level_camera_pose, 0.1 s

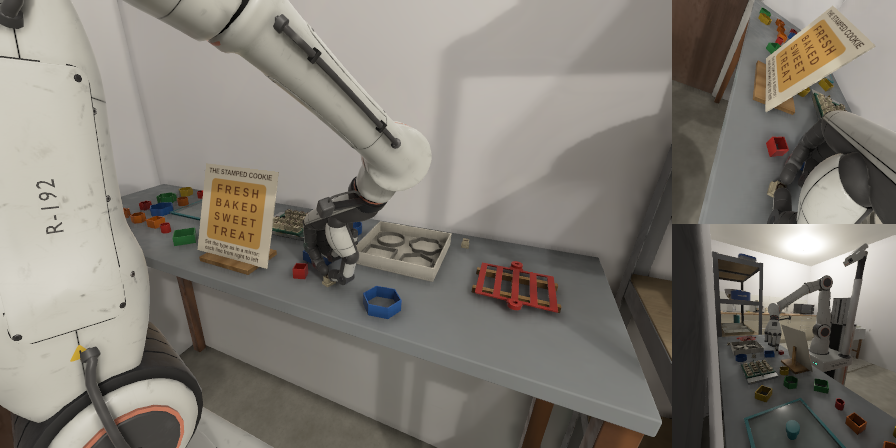R -19 356 566, 0 100 1, -62 0 79, 0, tips 24 51 155, 26 80 158, 9 62 105, -15 57 94, -30 55 85. Base. Camera 1189, -1 39 92, 100 2 0
R495589391500600501438500579000t500500500i500500500m500500500r500500500l500500500 B500500500

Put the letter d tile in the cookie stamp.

Rt501501499i501497498m500500501r500501499
